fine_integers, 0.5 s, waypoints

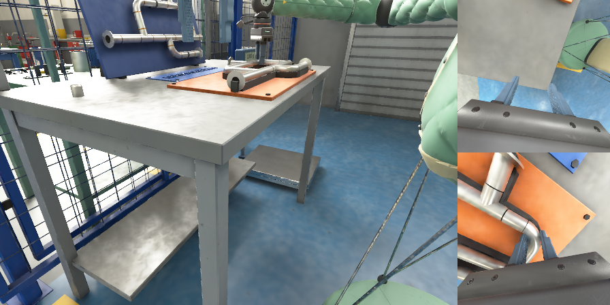R 748 -370 843, 0 0 -100, 82 -57 0, 26. L 484 239 942, 0 0 -100, -99 -17 0, 60. Camera 182 568 943, 55 -72 -43, -79 -61 1
74837,-36977,84279,27825,14579,-66,2596,48379,23909,94151,24025,-20218,-41,5950

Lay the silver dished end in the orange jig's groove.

74820,-36995,85516,27817,14574,-86,4096,48406,23904,94166,24018,-20214,-34,5950
